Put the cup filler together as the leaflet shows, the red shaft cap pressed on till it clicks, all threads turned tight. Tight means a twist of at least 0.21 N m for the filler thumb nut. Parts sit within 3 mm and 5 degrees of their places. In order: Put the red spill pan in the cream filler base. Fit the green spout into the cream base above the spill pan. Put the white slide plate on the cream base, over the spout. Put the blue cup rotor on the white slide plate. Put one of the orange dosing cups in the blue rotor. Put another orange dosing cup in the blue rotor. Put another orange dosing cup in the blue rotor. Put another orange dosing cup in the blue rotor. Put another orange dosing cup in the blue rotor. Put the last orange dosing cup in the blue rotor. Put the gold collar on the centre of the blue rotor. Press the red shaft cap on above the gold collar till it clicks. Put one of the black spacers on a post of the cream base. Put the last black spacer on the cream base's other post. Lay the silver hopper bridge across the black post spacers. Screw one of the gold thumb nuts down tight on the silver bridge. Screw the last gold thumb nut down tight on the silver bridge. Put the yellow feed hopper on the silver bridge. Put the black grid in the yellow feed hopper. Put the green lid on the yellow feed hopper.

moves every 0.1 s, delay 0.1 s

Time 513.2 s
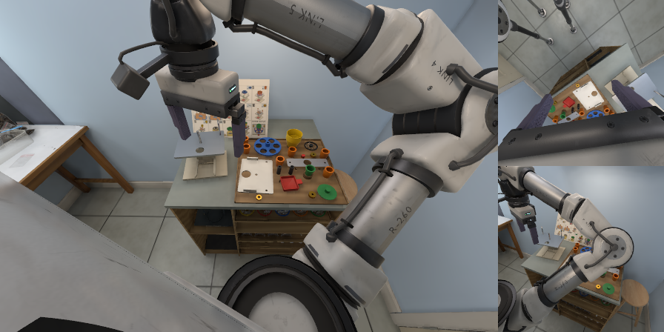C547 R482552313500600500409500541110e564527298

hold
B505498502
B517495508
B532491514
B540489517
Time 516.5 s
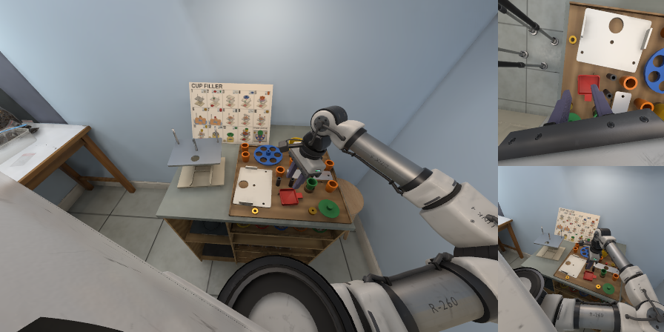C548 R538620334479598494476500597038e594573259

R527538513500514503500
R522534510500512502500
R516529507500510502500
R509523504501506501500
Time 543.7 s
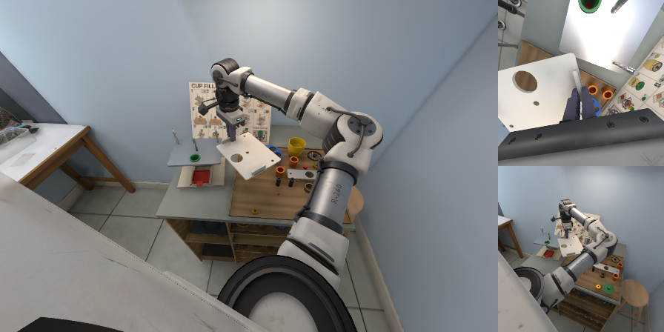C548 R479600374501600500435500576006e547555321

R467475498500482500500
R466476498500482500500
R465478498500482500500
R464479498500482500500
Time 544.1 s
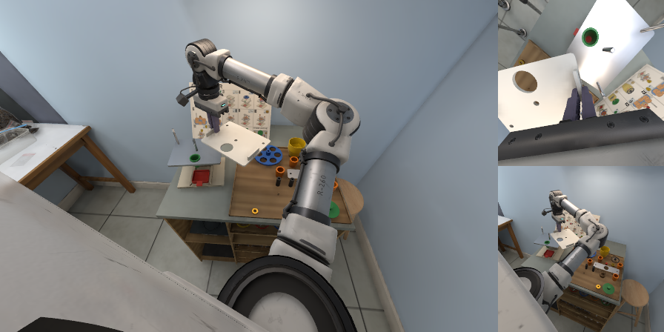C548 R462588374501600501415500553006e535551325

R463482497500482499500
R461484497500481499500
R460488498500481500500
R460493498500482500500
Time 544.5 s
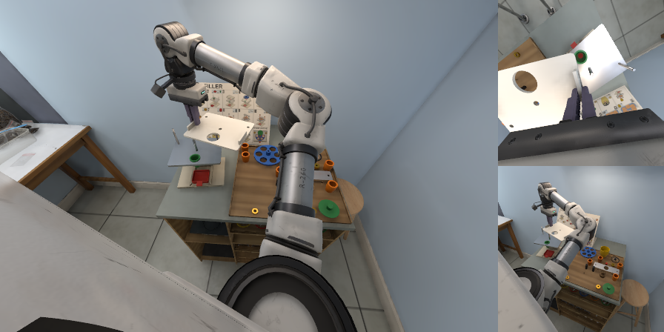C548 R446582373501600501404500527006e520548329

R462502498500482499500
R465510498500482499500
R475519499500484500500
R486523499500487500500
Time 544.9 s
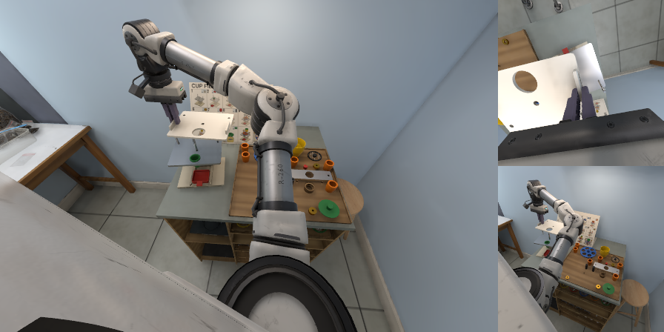C548 R431586372501600500400501501006e507551331

R495520499500492500500
R498514500
R500507500500499499500
hold
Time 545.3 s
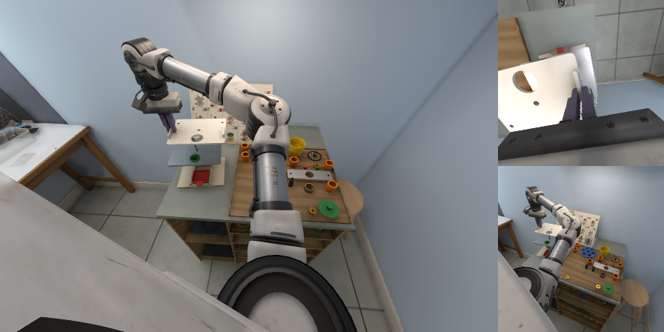C548 R430592372501600500400501493006e507554332

R501500500
hold
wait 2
R495499499500500498500
R489500499
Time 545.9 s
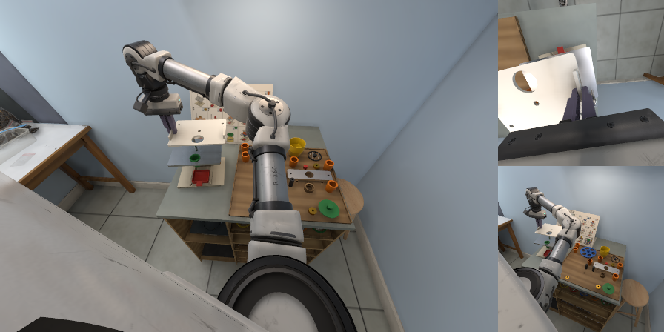C548 R429593372501600500400501493006e506554332

R484500499
R484500500
R488500500
R493500500
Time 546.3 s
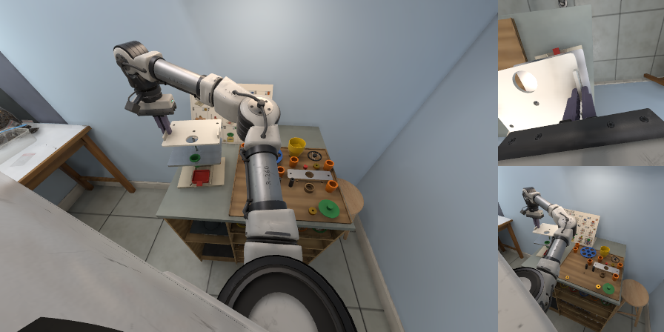C548 R423593372502600500400502493006e500554332

R497499499
R499499499
hold
hold
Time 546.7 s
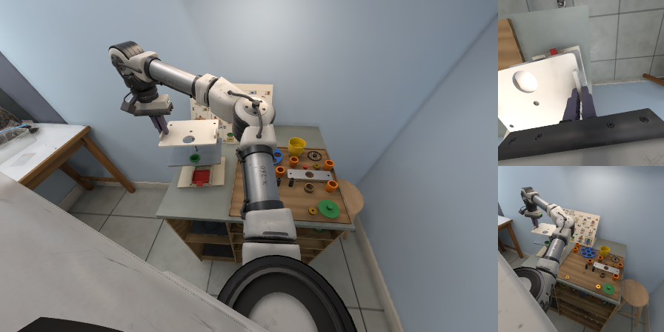C548 R422593372502600500400502493006e499554332

R500500500500500499500
R500502500
R500504500
R501504500500501499500
R501503500
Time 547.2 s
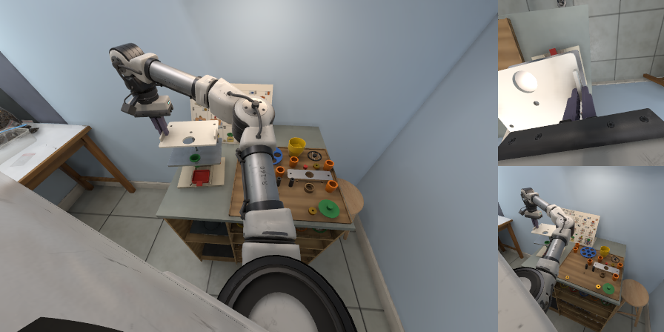C548 R422595372503600500400503494006e499555332

R501503500500500499500
R500504500
R500505500
R500505500
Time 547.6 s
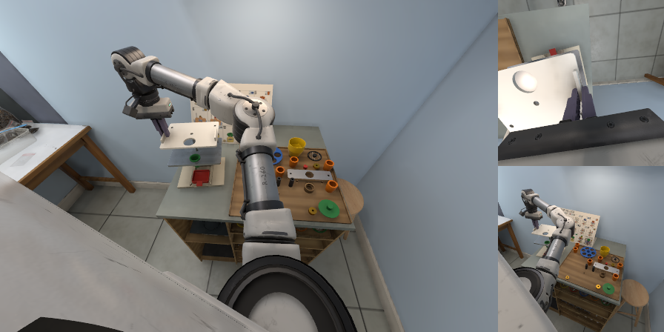C548 R422596372503600500400503493006e499556332

R501505500
R501505500
R500505500
R500505500
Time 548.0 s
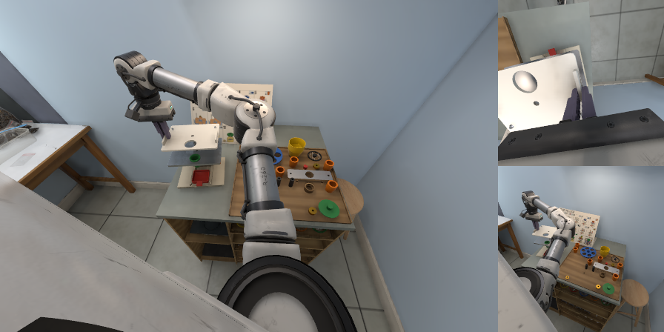C548 R422599372503600500400503493006e500557332

R500505500
R500505500
R500505500
R500504500
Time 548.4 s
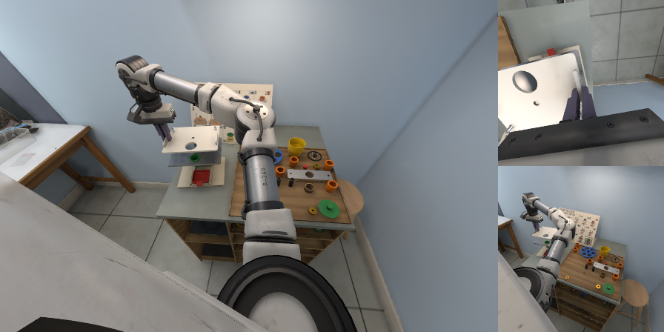C548 R422601372503600500400503493006e500558333

hold
hold
hold
R501504500
R501510500
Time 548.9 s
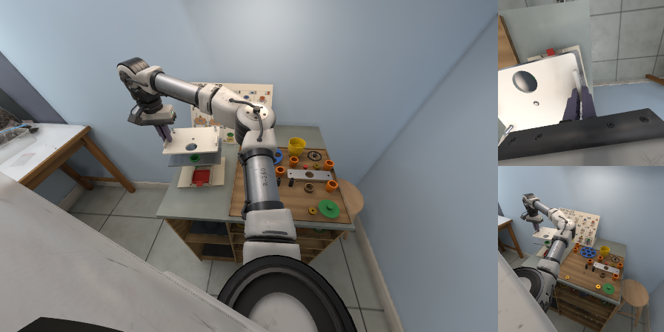C548 R422603372503600500400503493006e500559333

R500516500
R501519500
R501520500
R501518500
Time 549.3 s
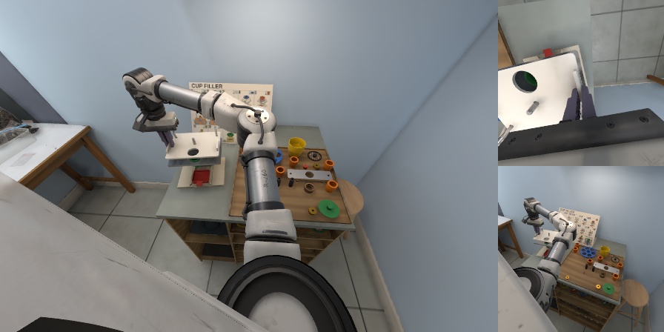C548 R422611372503600500400503493006e501563334

R501514500
R501509500
R501505500
R501502500
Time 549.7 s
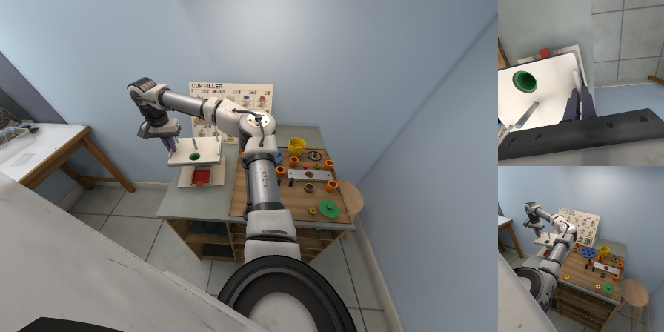C548 R422615372503600500400503493006e502565334

R501501500
hold
hold
R501501500500500500512
hold
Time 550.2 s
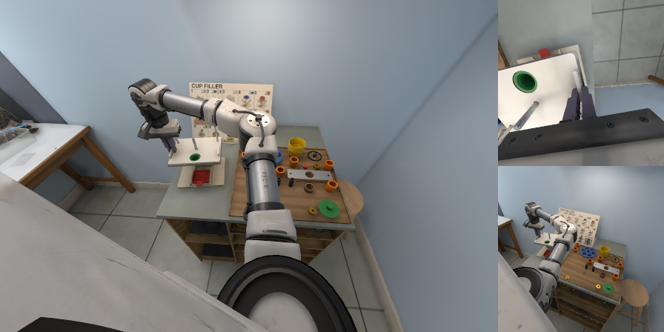C548 R422615372502600501400502493006e502565334

hold
hold
hold
hold
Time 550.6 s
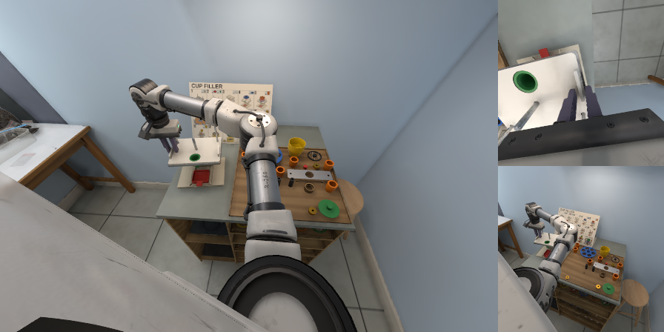C548 R423615372503600500400503493018e502565334

R500495500
R500485500
R501475501500502500500
R505467501500504500500
R514463503500505500500
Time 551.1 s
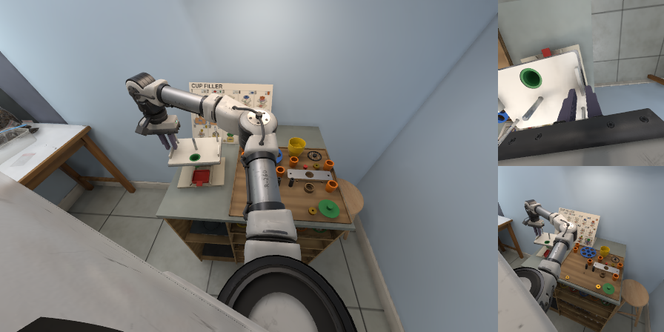C548 R423606372503600501400503496018e502560333

R527463506500507500500
R537468510500508500500
R545476512500508500500
R549485513500507500522
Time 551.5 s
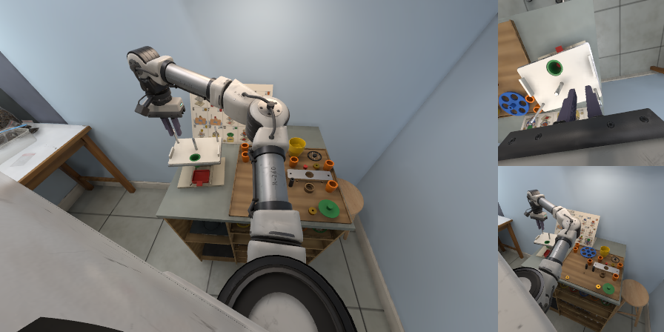C548 R435593375503600500400502505018e512554331

R552492513500507500500
R553497513500508500500e538502493
R552501513500508500500e535504493
R552505513500508500500e534506492
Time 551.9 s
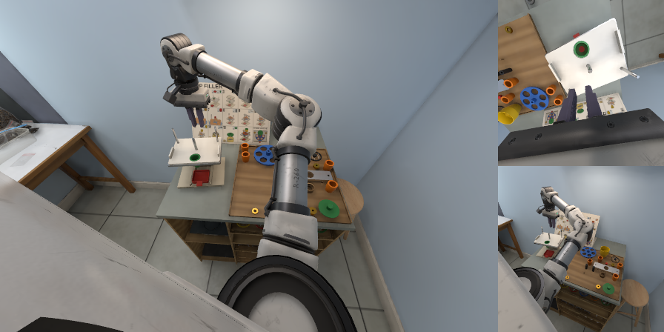C548 R460590381502600500402502518031e529554328

R552508513500508500500
R551511513500508500500e531500488
R550513513500508500500e529495486
R550516513500508500500e527499487
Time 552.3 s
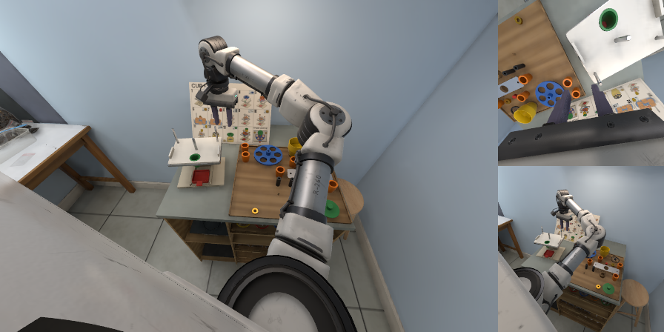C548 R482595387502600500405502530040e542554323

R549519513500507500500
R548523513500507500500
R546526512500508500500
R544529511500508500500
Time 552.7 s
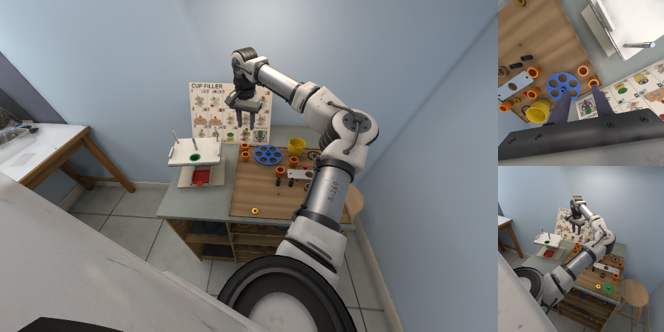C548 R501603391502600500408502539040e553559319

R541533511500508500500
R537537510501508500500
R530540508501508500500
R522539505500507500500
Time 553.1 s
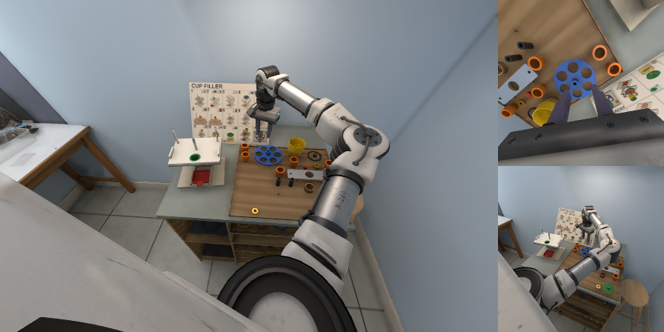C548 R517618396501600500413501549040e559567316

R512536503500505500500
R506530502501504499500
R502522501
R501513500
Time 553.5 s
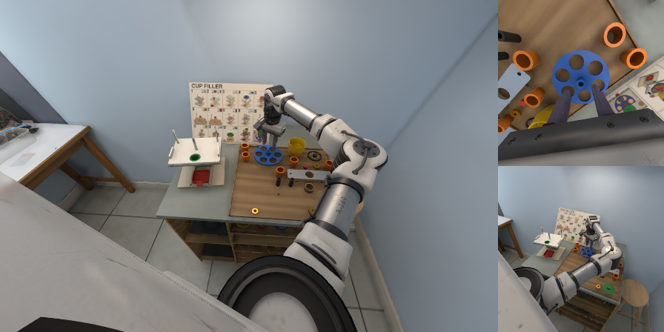C548 R522632397502600500417501556040e561573316

R500506500
R500502500
hold
hold
R500506500499500501500
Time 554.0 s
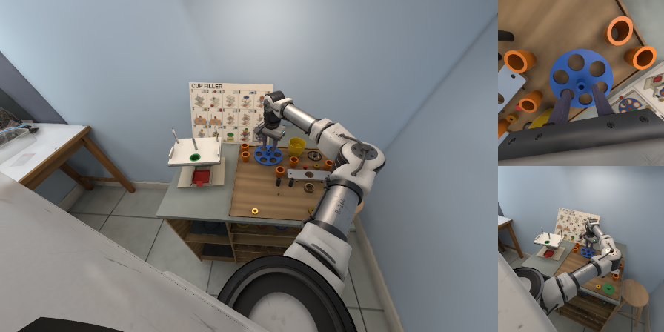C548 R523634397502600500417501556040e561574316

R500513500
R500518500
R500517500
R500513500
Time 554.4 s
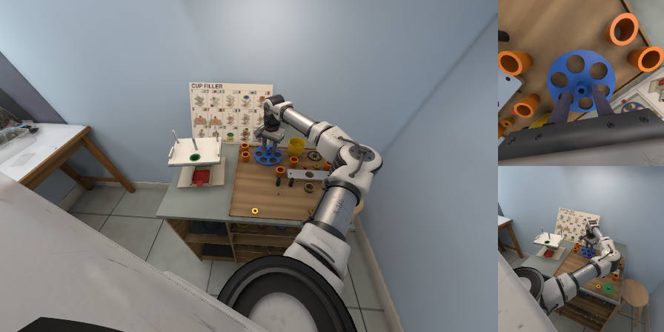C548 R523640397501600499417501556040e560577316

R500509500
hold
hold
R500500500500500500474
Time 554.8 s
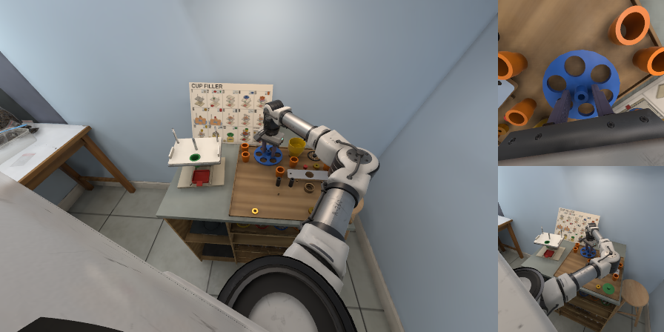C548 R522643397501600500417501556040e560578316

hold
hold
hold
hold
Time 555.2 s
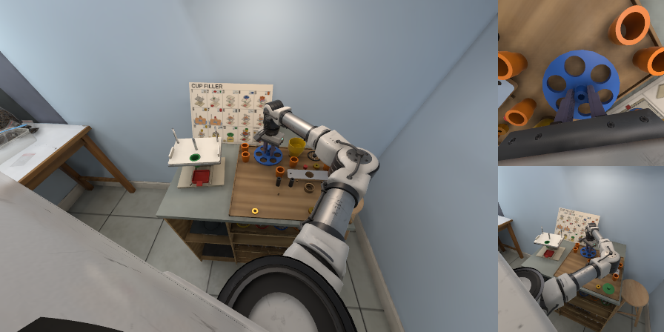C548 R522643397501600500417501556022e560578316

hold
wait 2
R500492500
R500484500
R499475499
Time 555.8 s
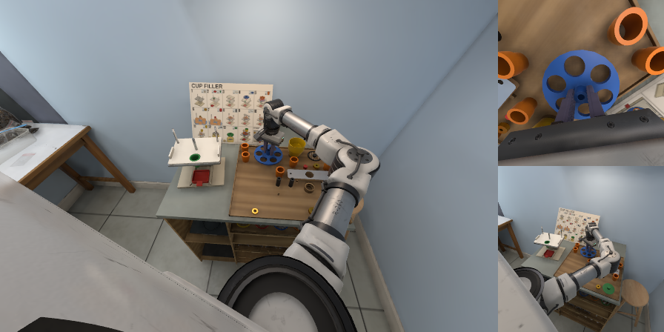C548 R522639397501600500417501556022e561576316

R498469499500499500500
R494461498
R490456497500498500500
R483453495
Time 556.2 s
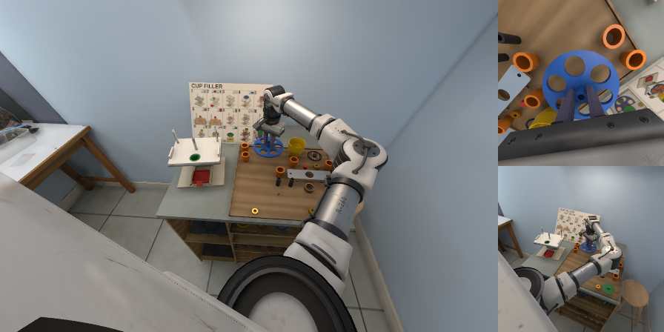C548 R520624396501600500416501554022e560569316

R477454494500498500500
R471457492
R467460491500498500500
R464464490499498500500
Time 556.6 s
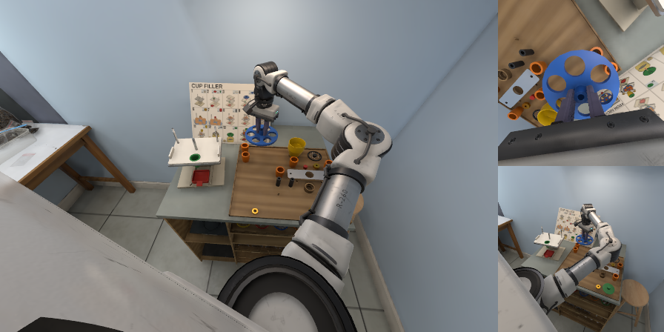C548 R507604392501600500414501552022e555559317

R461467489499498500500
R458471488500498500500
R456473487500498501500
R454477487500498501500
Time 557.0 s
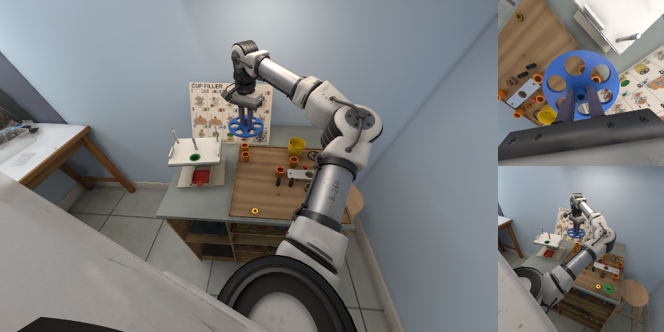C548 R491593388501600500413501550022e547552320

R453480487500498500500
R452483487500498500500
R451486486500498500500
R451491486
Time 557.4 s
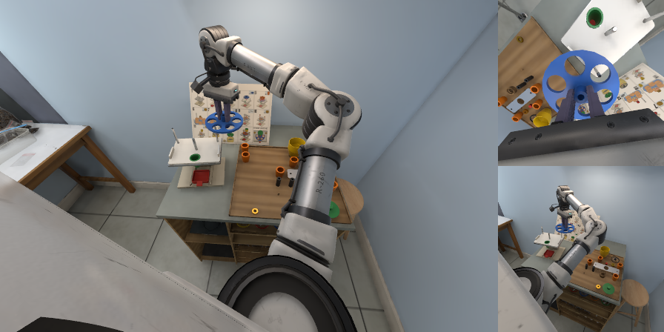C548 R468585382501600500412501547022e535548324

R451494486500498500500
R454500486
R459506488500498501500
R469512491
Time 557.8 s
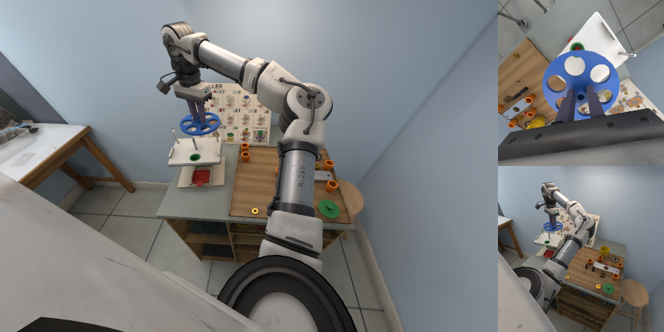C548 R451585377501600500411501545022e523547327

R479516494
R490516497
R497512499
R500507500
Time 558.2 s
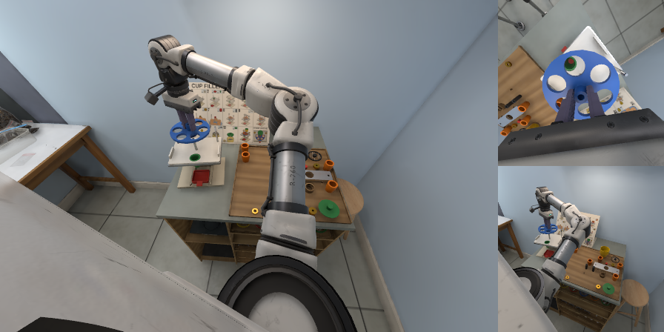C548 R445592375500600500410500544022e520549329

hold
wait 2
R501501500
R501503500500499499500
R500505500
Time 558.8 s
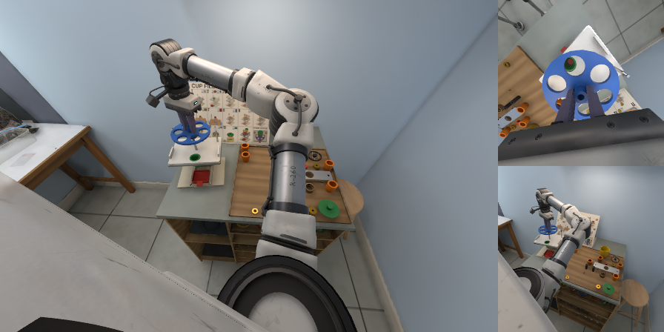C548 R445593375500600500410500544022e520550329

R500504499
R500503499
R500503500
R500504500
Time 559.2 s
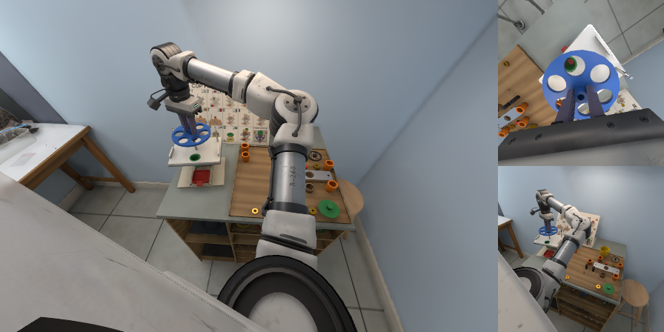C548 R445594375501600500410501544022e521551329

R500505500
R500505500
R500505500
R500504500
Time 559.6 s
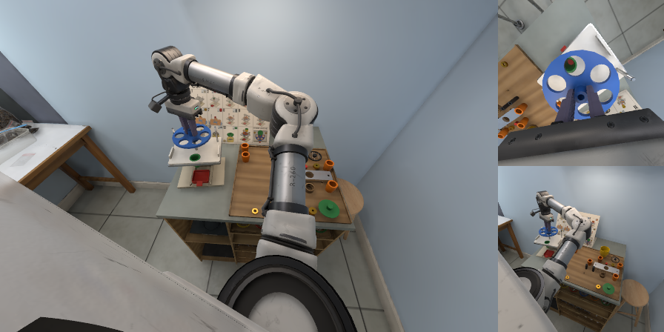C548 R445597375501600500410501544022e521552330

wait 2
R500500500
hold
R500502500
R500505500
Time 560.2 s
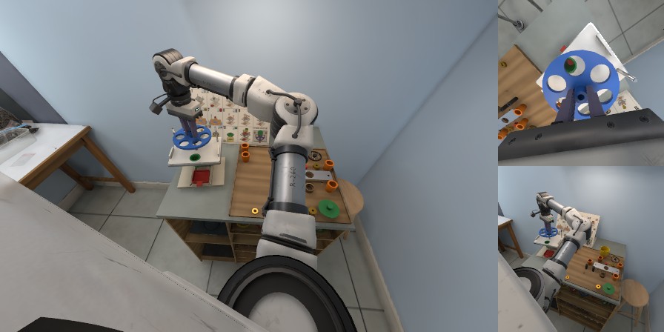C548 R445598375501600500410501544022e521552330

R501510500
R501515500
R500517500
R500516500
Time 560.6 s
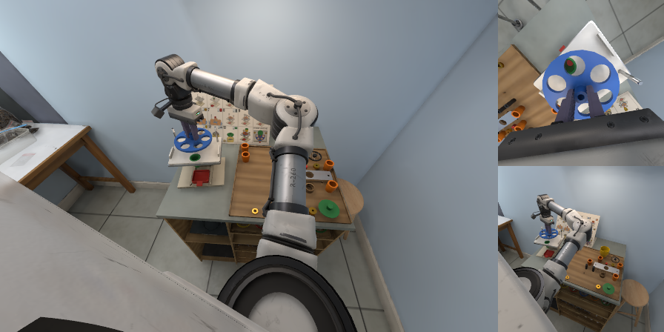C548 R445603375501600500410501544022e522555330

R500514500
R500511500
R500507500
R501503500
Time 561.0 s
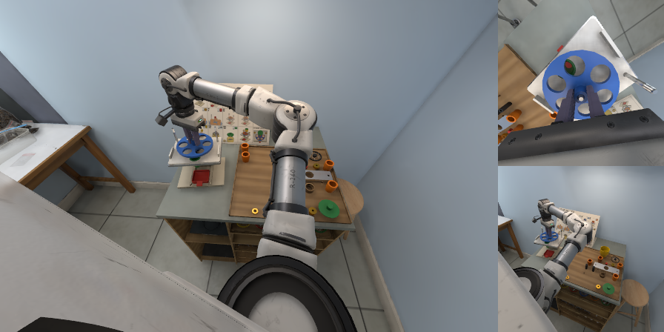C548 R445608375501600500410501544022e523557331

R501501500
hold
hold
R500500500500500500511
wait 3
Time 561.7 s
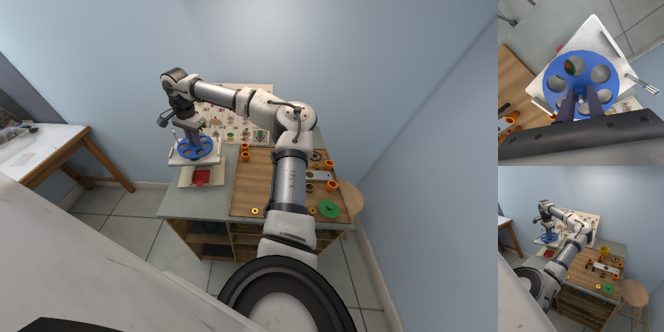C548 R445609375501600500410501544023e523558331

hold
R500500500
R500497500
R500489500
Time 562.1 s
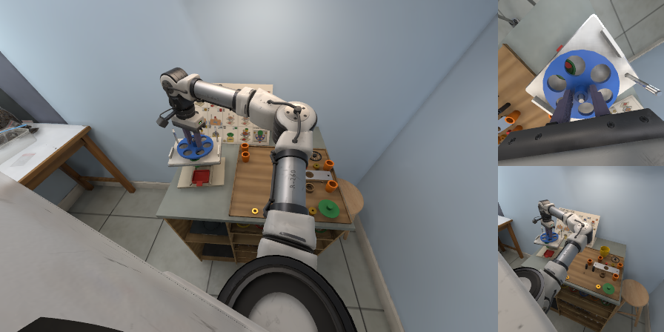C548 R445609375501600500410501544033e523557331

R500479500
R501470500
R507466502
R518464507
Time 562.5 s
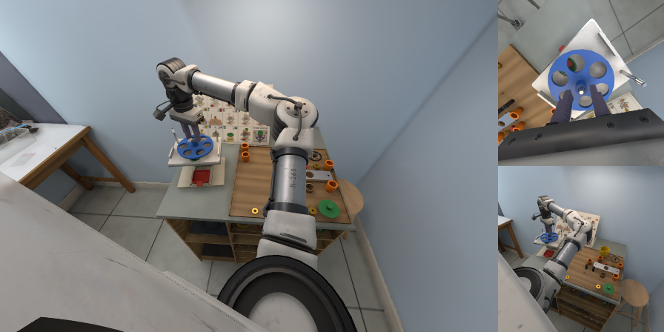C548 R446597375501600500410501543033e522552329

R530470511
R540481514
R546494516500500500520
R548505517
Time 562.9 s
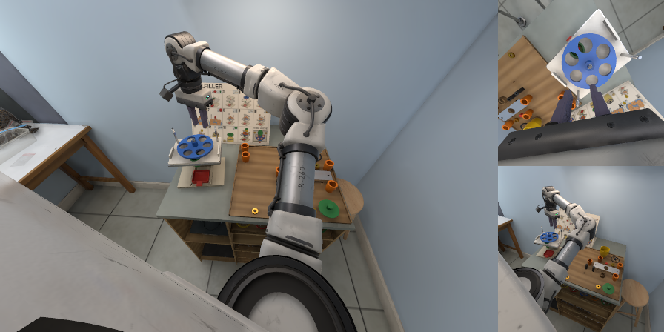C548 R462588381501600500410501544033e531549326

R546514516
R543522515
R540529514
R535535512
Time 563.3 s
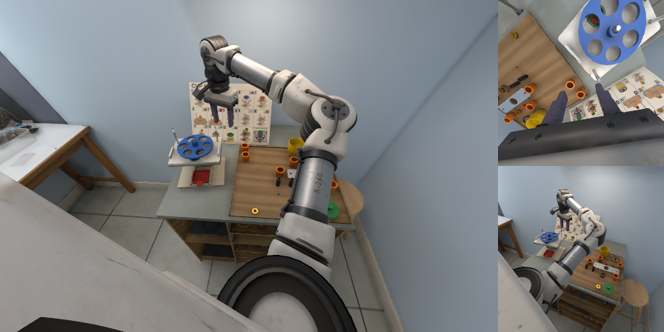C548 R481597387501600500410501544053e542554323

R530540510
R524543509
R520545507
R514545505
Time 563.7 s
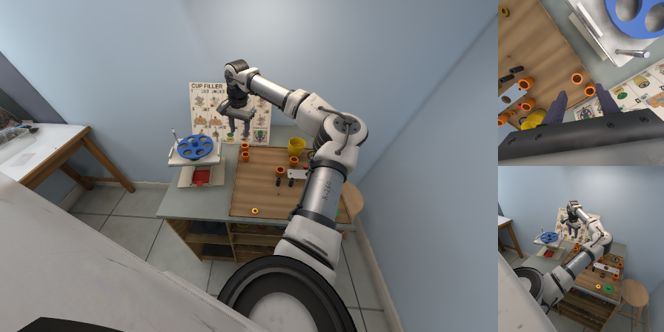C548 R491612391501600500410501543053e549563322

R509543503
R504537502
R502530501
R501522500
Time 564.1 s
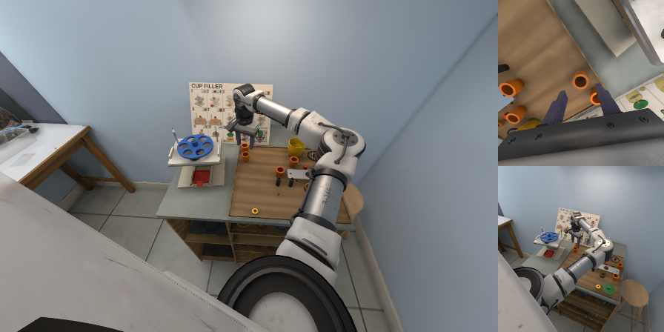C548 R494631392501600500410501543053e551571322

R500514500500501500500
R500507500
hold
hold
